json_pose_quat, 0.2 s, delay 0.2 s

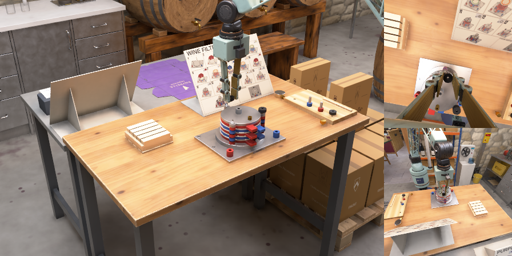R 825 306 146, 0 -1 -100, 6 -100 1, 30. Camera -432 1356 899, 72 -49 -48, -57 -82 -2
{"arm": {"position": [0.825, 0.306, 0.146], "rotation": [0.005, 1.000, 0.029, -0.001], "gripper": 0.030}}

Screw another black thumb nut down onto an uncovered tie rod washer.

{"arm": {"position": [0.830, 0.320, 0.146], "rotation": [0.000, 0.994, 0.111, 0.001], "gripper": 0.020}}
